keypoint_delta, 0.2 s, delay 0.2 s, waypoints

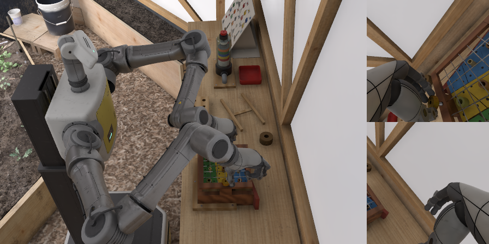R 114 926 731, 0 100 0, 95 0 32, 66, tips 12 10 134, 25 92 135, 7 92 135, -11 43 71. L 75 1112 1064, -5 93 37, -99 1 -15, 19, tips 16 -33 134, 26 -70 136, 6 -66 135, -11 -46 61. Base. Camera 1268, -5 69 73, 100 7 0

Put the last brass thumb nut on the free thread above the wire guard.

R501500500494500498502501501t500499500i501500500m500500500r500500500 L500512501515500501486500497t499492498i499507498m500503499r500500499 B500500500
